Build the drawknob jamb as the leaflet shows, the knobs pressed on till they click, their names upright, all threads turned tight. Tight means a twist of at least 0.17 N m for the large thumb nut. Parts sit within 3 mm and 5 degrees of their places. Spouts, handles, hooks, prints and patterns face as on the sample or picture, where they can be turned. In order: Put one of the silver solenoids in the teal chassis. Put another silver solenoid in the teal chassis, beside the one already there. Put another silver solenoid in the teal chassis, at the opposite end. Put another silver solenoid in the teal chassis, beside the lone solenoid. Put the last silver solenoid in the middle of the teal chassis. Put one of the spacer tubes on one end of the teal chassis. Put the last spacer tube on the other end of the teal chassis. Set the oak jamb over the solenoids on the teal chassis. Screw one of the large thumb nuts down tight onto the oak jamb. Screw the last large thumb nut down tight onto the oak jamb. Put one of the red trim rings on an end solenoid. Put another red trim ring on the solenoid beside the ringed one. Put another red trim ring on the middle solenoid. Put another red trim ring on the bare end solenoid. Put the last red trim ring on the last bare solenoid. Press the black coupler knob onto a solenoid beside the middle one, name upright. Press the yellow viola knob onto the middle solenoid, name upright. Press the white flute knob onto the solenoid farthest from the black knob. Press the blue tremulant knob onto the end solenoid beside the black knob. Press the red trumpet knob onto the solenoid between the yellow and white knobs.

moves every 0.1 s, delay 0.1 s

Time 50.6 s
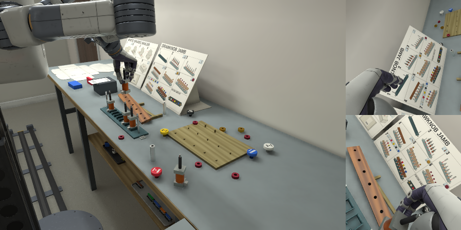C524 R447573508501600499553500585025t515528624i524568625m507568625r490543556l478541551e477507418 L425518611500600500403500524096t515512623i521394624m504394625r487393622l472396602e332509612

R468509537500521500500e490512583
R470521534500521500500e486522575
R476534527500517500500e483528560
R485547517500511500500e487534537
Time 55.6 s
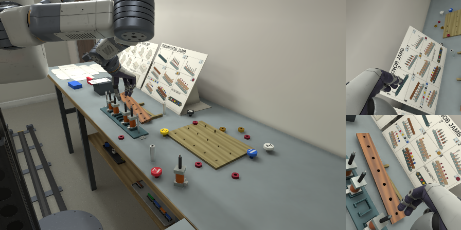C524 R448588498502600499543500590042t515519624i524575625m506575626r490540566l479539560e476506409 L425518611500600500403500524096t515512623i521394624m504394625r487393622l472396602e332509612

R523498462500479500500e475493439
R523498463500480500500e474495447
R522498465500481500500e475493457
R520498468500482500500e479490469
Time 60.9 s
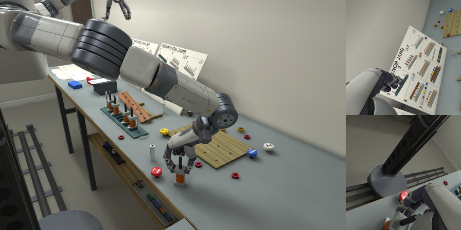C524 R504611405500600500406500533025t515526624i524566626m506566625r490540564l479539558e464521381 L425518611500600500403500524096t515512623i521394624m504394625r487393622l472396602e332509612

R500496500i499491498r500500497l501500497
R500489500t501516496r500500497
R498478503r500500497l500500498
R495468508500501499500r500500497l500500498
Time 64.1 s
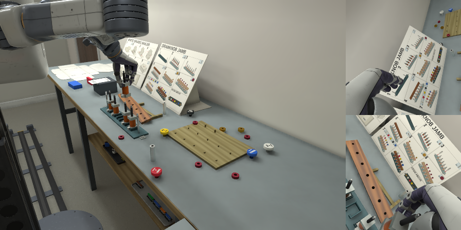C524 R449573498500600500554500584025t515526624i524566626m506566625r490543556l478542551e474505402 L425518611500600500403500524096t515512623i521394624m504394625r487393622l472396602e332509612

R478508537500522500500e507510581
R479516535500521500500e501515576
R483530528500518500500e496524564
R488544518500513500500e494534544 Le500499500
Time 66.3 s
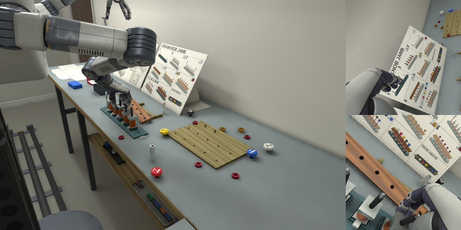C524 R439607516499600502581499558025t515526624i524566626m506566625r490543556l478542551e475530444 L425518611500600500403500524096t515512623i521394624m504394625r487393622l472396602e332510612

R500505500
R500504499
R500503500
R500501500
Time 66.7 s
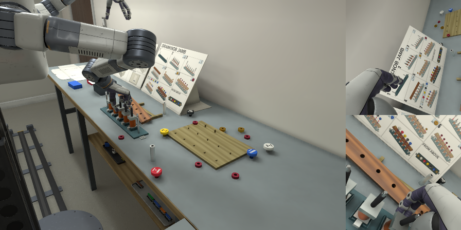C524 R440609516499600502581499558025t515526624i524566626m506566625r490543556l478542551e474531444 L425518611500600500403500524096t515512623i521394624m504394625r487393622l472396602e332510612

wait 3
R500501500t501508498i499495499m500496499
R500501500500499500500t499500500i500499500m500499500
Rt500498500i500502500m500502500
Rt500496500i500505500m500505500
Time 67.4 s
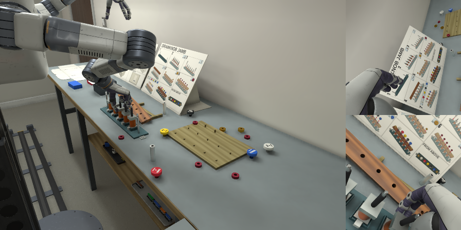C524 R439609516499600502581499559026t515525624i524566626m506566625r490543556l478542551e474532444 L425518611500600500403500524096t515512623i521394624m504394625r487393622l472396602e332510612

Rt500493500i500510500m500509500r500499502l500499501
Rt500493500r500496504l501497503
Rt500497500i499505500r500499505l500499504
Ri499500500m500501500r500499503l500499503
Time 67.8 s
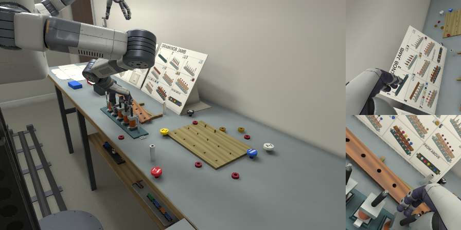C524 R440610516499600502581499559041t515519624i524575626m506574626r490542557l478541552e474532444 L425518611500600500403500524096t515512623i521394624m504394625r487393622l472396602e332510612

R500496500t500507500i499493500m500494500r500500507l501499506
R500487500m500494500l501499505
R501476500i500494500m500494500e503484499
R502464501i500497499m500498499e505474498
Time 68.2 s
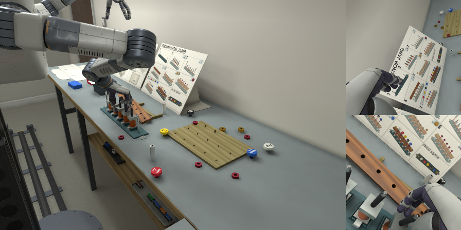C524 R440608516499600502581499559033t515522624i523571626m506571626r490540565l479539558e474531444 L425518611500600500403500524096t515512623i521394624m504394625r487393622l472396602e332510612

R508458503500498499500t500506499i500496499m500496499r500500499l500500499e506467494
R520460508500494499500t500501500i500500499m500499500r499500500l500500501e506465486
R534470513500489500500i500501500r499500500e506468476
R545484517499486500500r500500501l500500501e505477473
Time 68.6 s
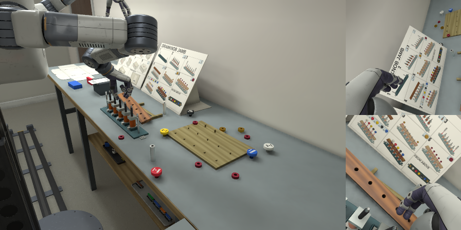C524 R443593517500600502579499562025t515527624i523567625m506567625r490540565l479539559e476519442 L425518611500600500403500524096t515512623i521394624m504394625r487393622l472396602e332510612

R551496519499485500500m500501500e503485477
R552508519499485500500e502492484
R552514519500485500500e501495491
R550517519500485500500
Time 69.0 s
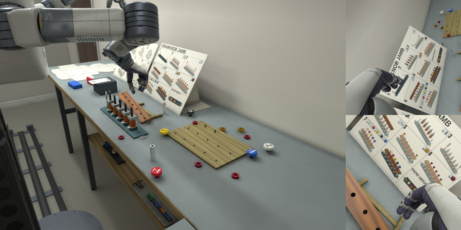C524 R464591524499600500564500577028t515525624i523568625m506568625r490540566l478539560e478512433 L425518611500600500403500524096t515512623i521394624m504394625r487393622l472396602e332509612

R549519518500485500500
R546521517500485500500
R541522516500487499500
R529523511500491499500e498506516 Le501500500
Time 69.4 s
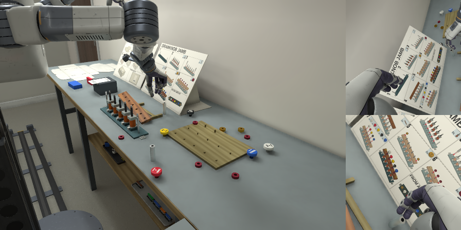C524 R480597530499600500549500587028t515525624i523568625m506568625r490540566l478539560e478512435 L425518611500600500403500524096t515512623i521394624m504394625r487393622l472396602e331509612

R517520507
R507513502
R502505501
hold
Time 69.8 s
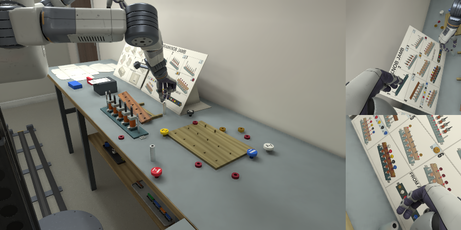C524 R489604534500600500542500591028t515525624i523568625m506568625r490540566l478539560e477515440 L425518611500600500403500524096t515512623i521394624m504394625r487393622l472396602e332509612

hold
R500505500
R501511500
R501516500500499500500
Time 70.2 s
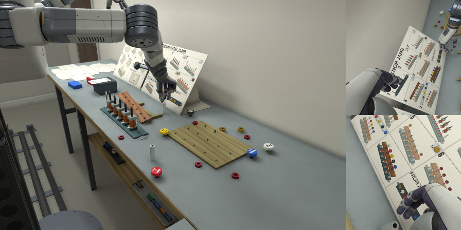C524 R489605534500600500542500591028t515525624i523568625m506568625r490540566l478539560e477515440 L425518611500600500403500524096t515512623i521394624m504394625r487393622l472396602e332509612

R501516500
R500514499
R500511500
R500506500
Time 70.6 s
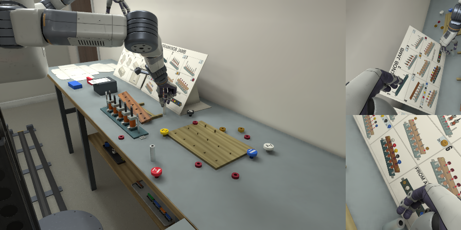C524 R489611533500600500541500591028t515525624i523568625m506568625r490540566l478539560e477520440 L425518611500600500403500524096t515512623i521394624m504394625r487393622l472396602e332509612

hold
hold
hold
Rt500510500i500490500m500490500
R499500500500499500500t500504499i500499500m500498499r500500499
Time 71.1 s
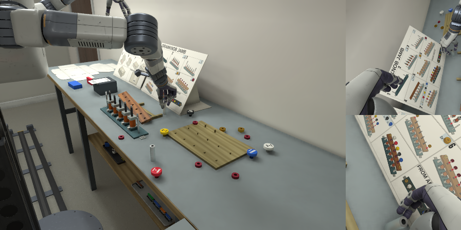C524 R489612533500600500541500591028t515526624i523568625m506568625r490540566l478539560e476521441 L425518611500600500403500524096t515512623i521394624m504394625r487393622l472396602e332509612

R499500500500500500500t500504500i500497500m500496500
Rt500504500i500495500m500495500
R499500500t500502500i500496500m500496500
R499500500500499500500t500504500i500495500m500495500
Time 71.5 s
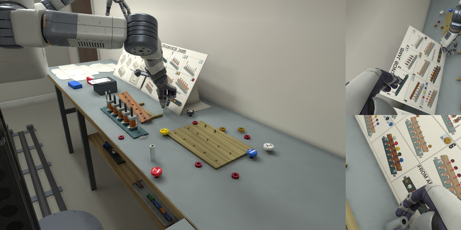C524 R489612533500600500541500591014t515532624i524562626m506561626r490540566l478539560e477521441 L425518611500600500403500524096t515512623i521394624m504394625r487393622l472396602e332509612

Rt500502499i500499499m500499499
Rt501507498i500497499m500497499r500500498l501500498
Rt501512496i499496498m500495497r500500497
Ri499495498l501500497
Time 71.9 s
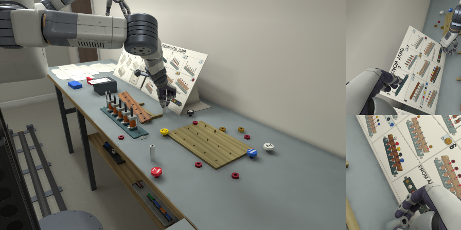C524 R488612533500600500540500591011t515534624i524560625m506560625r490540565l479539559e477521441 L425518611500600500403500524096t515512623i521394624m504394625r487393622l472396602e332509612

Rt501511497m499494498r500500497l501500497
R500496500i499494499r500500497
R499489500i499495499l501500498
R492483502i499494498r500500497l500500498e501486499
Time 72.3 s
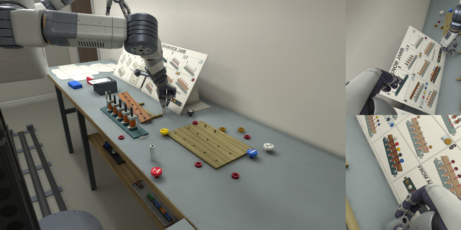C524 R488611534500600500540500591009t515535624i524560625m506559625r490540561l479539555e477520440 L425518611500600500403500524096t515512623i521394624m504394625r487393622l472396602e332509612

R479480505l500500498
R464478508
R452478510r500501498l500501498
R445477511
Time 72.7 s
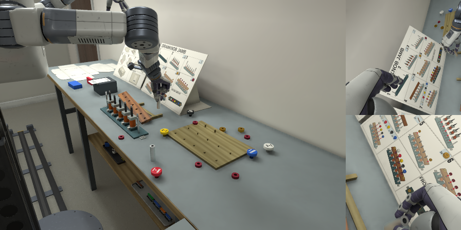C524 R479604536500600500541500591009t515535624i524559625m505558625r490540559l479539554e477517440 L425518611500600500403500524096t515512623i521394624m504394625r487393622l472396602e332509612

R443479512e497496516
R443480512t500510497r499501499l500501499e496494520
R444481512500501500500e494495525
R442481512e492496529
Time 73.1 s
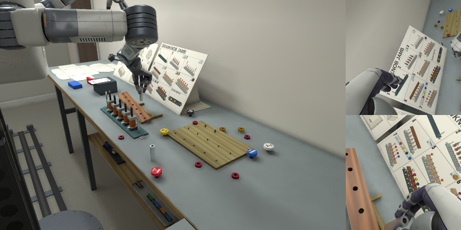C524 R457596540500600500541500591009t515535624i524559625m505558625r490541557l478541552e476515445 L425518611500600500403500524096t515512623i521394624m504394625r487393622l472396602e332510612

R442481512t501510497r500501499l500501499e491496531
R442481512e487495535
R443482511e486495535
R445484511e483495537
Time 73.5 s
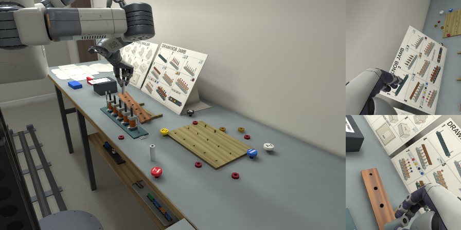C524 R435588545500600500542499591009t514535624i524559625m505559625r490542556l478542551e473513457 L425518611500600500403500524096t515512623i521394624m504394625r487393622l472396602e332509612

R449487511
R459494509
R472503506e489518518
R486507503e495524507
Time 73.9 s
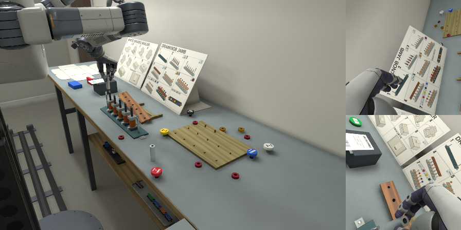C524 R417584549500600500541500591009t514535624i524559625m505559625r490542556l478542551e466513470 L425518611500600500403500524096t515512623i521394624m504394625r487393622l472396602e332509612

R495506501
hold
hold
hold
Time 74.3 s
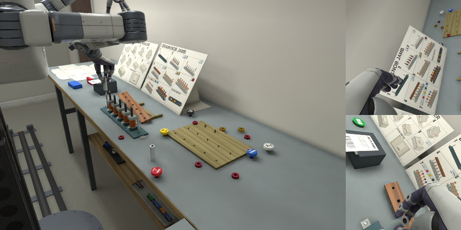C524 R415586550500600500541500591009t514535624i524559625m505559625r490542556l478542551e465519472 L425518611500600500403500524096t515512623i521394624m504394625r487393622l472396602e332510612

R499502499501500499500e499507500
R499505498501500497500e499511500
R499507498501500497500e499516499
R500507499501500498500e499514499
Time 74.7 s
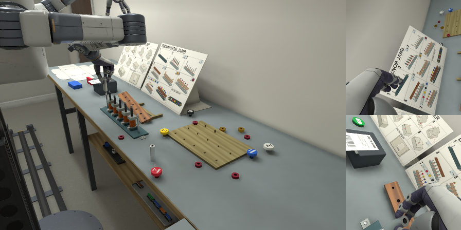C524 R415587549503600501541498591009t514535624i524559625m505559625r490542556l478542551e465521472 L425518611500600500403500524096t515512623i521394624m504394625r487393622l472396602e332510612

R500507500e499516498
R500506500e499516497
R500504500
hold
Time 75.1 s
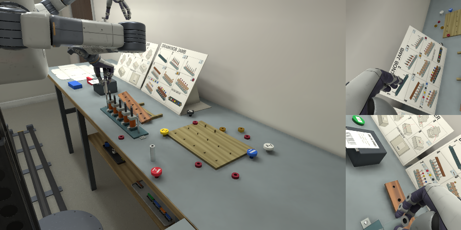C524 R415590549504600502542497591009t514535624i524559625m505559625r490542556l478542551e465527471 L425518611500600500403500524096t515512623i521394624m504394625r487393622l472396602e332510612

hold
hold
R499509500500500499500e498513499
R500518500e496526496
R500529500
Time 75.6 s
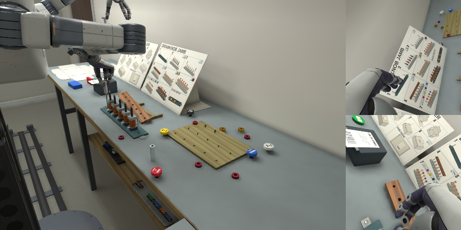C524 R415591549504600502542497591009t514535624i524559625m505559625r490542556l478542551e464529471 L425518611500600500403500524096t515512623i521394624m504394625r487393622l472396602e332509612

R501534500
R500536500
R499532500
R499524500
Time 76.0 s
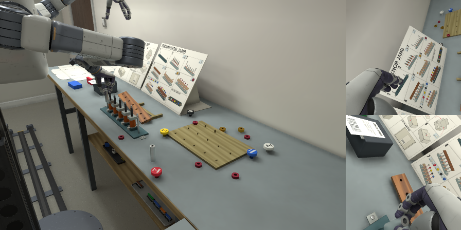C524 R415603549504600502542497591009t514535624i524559625m505559625r490542556l478542551e462540469 L425518611500600500403500524096t515512623i521394624m504394625r487393622l472396602e332509612

R500517500t502510496m501495497r500501500e496514497
R500509500e497511497
hold
R500500500
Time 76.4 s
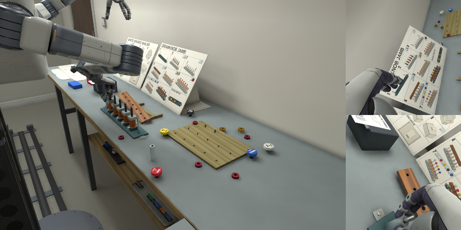C524 R415611549504600502542497591009t515535623i524559625m506559625r490543556l478542551e460545468 L425518611500600500403500524096t515512623i521394624m504394625r487393622l472396602e332510612

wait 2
Rt501505499i499497499m500498499
R500500500500499500500t500501500i500500501m500500501
Rt500498500i500502500m500502500
Rt500496500i500504500m500504500
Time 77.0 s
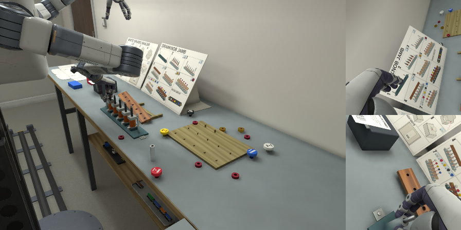C524 R415611549504600502541497591011t515534624i524560625m507560625r490543556l478542551e460546468 L425518611500600500403500524096t515512623i521394624m504394625r487393622l472396602e332510612

Rt500495499i500505499m500505499
Rt500497500
Rt500498500i500503500m500504500r500499502l500499501
R500494500t500497501i500503501m500504501r500500504l501498505
